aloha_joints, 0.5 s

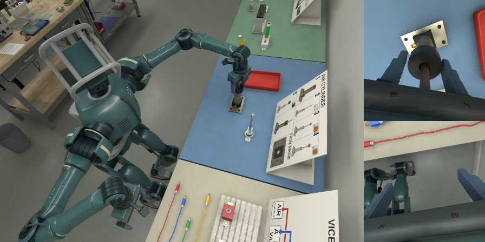R joints 155 87 -129 125 -73 109 -140, 303 -372 1045, 0 0 -100, 0 -100 0, 110. L joints 108 43 -108 67 -76 90 165, 564 332 993, 0 -1 -100, 60 80 -1, 58. Torso joints 355. Base. Camera 631 -493 1844, -28 53 -80, 95 29 -14
[1.877, 0.756, -1.878, 1.176, -1.325, 1.569, 2.879, 0.53, 2.697, 1.526, -2.259, 2.186, -1.274, 1.899, -2.449, 1.00, 0.355, 0.000, 0.000, 0.000]

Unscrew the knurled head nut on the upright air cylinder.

[1.863, 0.758, -1.851, 1.174, -1.340, 1.581, 2.067, 0.53, 2.696, 1.526, -2.260, 2.186, -1.274, 1.898, -2.449, 1.00, 0.355, 0.000, 0.000, 0.000]
